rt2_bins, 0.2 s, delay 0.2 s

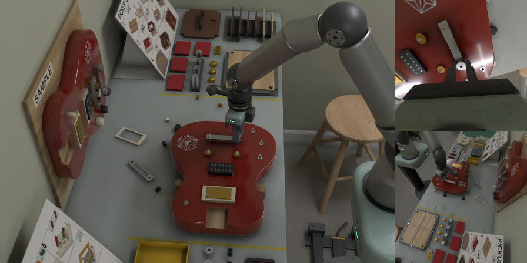R 465 -185 87, 0 1 -100, -29 -96 0, 22. Base. Camera 458 931 1207, 8 -70 -70, -100 -10 -2

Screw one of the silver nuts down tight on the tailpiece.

0 128 128 128 127 129 43 254 128 128 128
